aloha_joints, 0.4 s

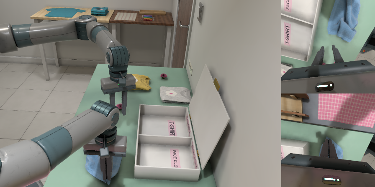R joints 93 32 -100 94 -89 82 -28, 641 -162 39, 0 0 -100, -100 1 0, 4. L joints 95 26 -94 90 94 -88 -1, 650 111 101, 0 0 -100, -91 -42 0, 34. Torso joints 602. Base. Camera 747 -707 723, -1 84 -54, 100 3 4
[1.656, 0.456, -1.634, 1.575, 1.646, -1.542, -0.018, 0.27, 1.617, 0.561, -1.740, 1.645, -1.545, 1.423, -0.483, 0.03, 0.602, 0.000, 0.000, 0.000]

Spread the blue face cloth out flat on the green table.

[1.615, 0.327, -1.634, 1.488, 1.617, -1.525, -0.049, 0.27, 1.617, 0.561, -1.740, 1.645, -1.545, 1.423, -0.486, 0.00, 0.602, 0.000, 0.000, 0.000]
